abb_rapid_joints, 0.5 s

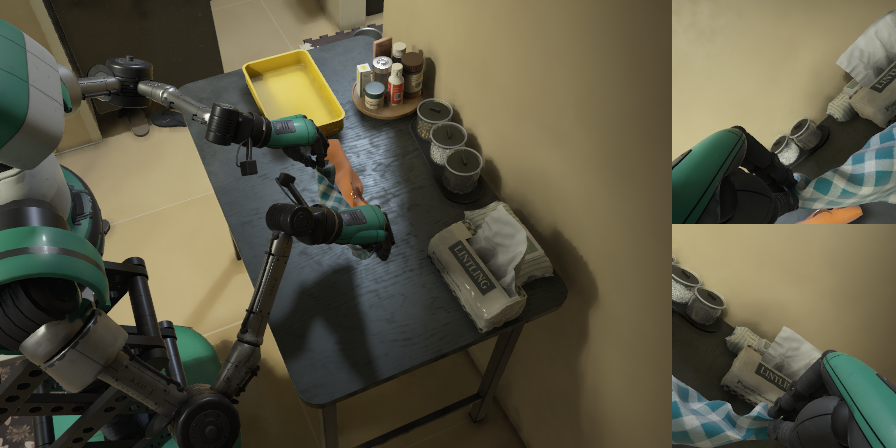R joints 40 35 -33 116 14 -79 41, 575 -159 193, 28 -2 -96, 96 0 28, 0, tips 15 36 125, 21 49 125, 4 47 126, -13 47 122, -28 49 109. L joints 57 39 -60 120 11 -78 59, 548 70 196, 37 1 -93, -92 11 -37, 0, tips 14 -40 125, 22 -53 126, 4 -52 126, -13 -47 121, -28 -49 109. Torso joints 241. Base. Camera 278 -775 1127, 21 58 -79, 93 -37 -2
T_ROB_R: MoveAbsJ [39.9,34.7,-32.9,115.8,14.5,-79.3,41.1], vmax, fine, tool0;
T_ROB_R: g_MoveTo 0.0;
T_ROB_R: Set_thumb [14.6,36.5,125.4];
T_ROB_R: Set_index [21.4,49.2,125.2];
T_ROB_R: Set_middle [4.1,47.5,126.4];
T_ROB_R: Set_ring [-12.6,47.3,121.8];
T_ROB_R: Set_little [-27.7,48.6,109.5];
T_ROB_L: MoveAbsJ [56.8,38.6,-60.1,119.8,11.4,-78.4,59.3], vmax, fine, tool0;
T_ROB_L: g_MoveTo 0.0;
T_ROB_L: Set_thumb [14.2,-40.3,125.3];
T_ROB_L: Set_index [21.7,-53.0,126.3];
T_ROB_L: Set_middle [4.4,-52.2,126.5];
T_ROB_L: Set_ring [-13.0,-47.3,121.2];
T_ROB_L: Set_little [-28.0,-49.3,109.3];
Set_torso [241.0];
Set_base [0.0,0.0,0.0];

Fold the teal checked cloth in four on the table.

T_ROB_R: MoveAbsJ [39.1,39.2,-29.6,118.1,19.0,-73.8,36.4], vmax, fine, tool0;
T_ROB_R: Set_thumb [16.7,56.0,118.6];
T_ROB_R: Set_index [19.5,39.9,121.8];
T_ROB_R: Set_middle [4.6,42.7,123.6];
T_ROB_R: Set_ring [-12.6,47.5,121.8];
T_ROB_R: Set_little [-27.5,49.4,109.4];
T_ROB_L: MoveAbsJ [60.8,36.4,-57.6,113.8,16.1,-78.3,56.8], vmax, fine, tool0;
T_ROB_L: Set_thumb [16.4,-58.5,119.0];
T_ROB_L: Set_index [20.3,-42.1,122.6];
T_ROB_L: Set_middle [4.2,-46.8,123.7];
T_ROB_L: Set_ring [-12.9,-47.5,121.6];
T_ROB_L: Set_little [-27.9,-49.6,109.3];
Set_base [0.0,-0.2,0.0];
